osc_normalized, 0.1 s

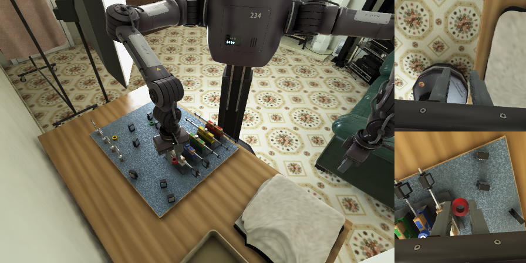R 540 -163 921, 4 4 -100, 66 -75 0, 24. L 427 432 926, 0 0 -100, 85 -53 0, 28. Base. Camera 958 24 1542, -67 -16 -73, -24 97 0

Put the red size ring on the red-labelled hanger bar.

[-0.126, 0.073, 0.018, 0.011, -0.018, 0.037, 1.00, 0.000, 0.000, 0.000, 0.000, 0.000, 0.000, 0.49, 0.000, 0.000, 0.000]
